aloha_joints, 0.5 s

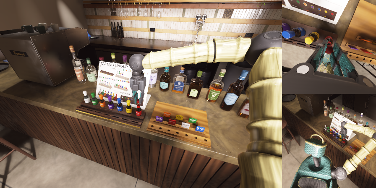R joints 121 42 60 110 109 76 -86, 692 -165 157, -1 -1 -100, -57 -82 1, 20. Torso joints 673. Base. Head -16 36. Camera 135 -24 617, 78 -22 -59, -27 -96 0
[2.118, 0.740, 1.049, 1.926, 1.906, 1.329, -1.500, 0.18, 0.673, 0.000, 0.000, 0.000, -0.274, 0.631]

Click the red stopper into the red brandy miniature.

[2.111, 0.742, 1.044, 1.931, 1.895, 1.317, -1.496, 0.11, 0.673, 0.000, 0.000, 0.000, -0.273, 0.631]
